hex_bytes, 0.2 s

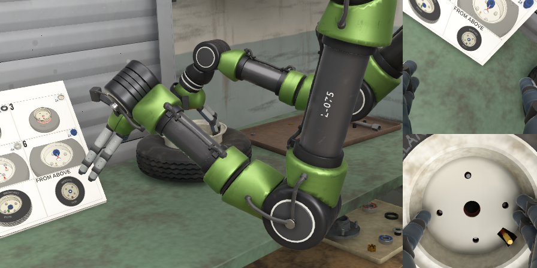R -44 418 1388, 4 96 26, 99 -1 -11, 109, tips 0 -61 148, 12 66 147, -12 64 148. L -207 353 1075, -48 79 38, 37 -21 90, 126, tips 0 75 146, 12 -74 146, -12 -74 146. Base. Camera 505, -1 29 96, 100 4 0

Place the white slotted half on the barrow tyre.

7F57FC81380080080000080080080080080E7FF800800800800800800800800800000800800800800800800800800800800800800
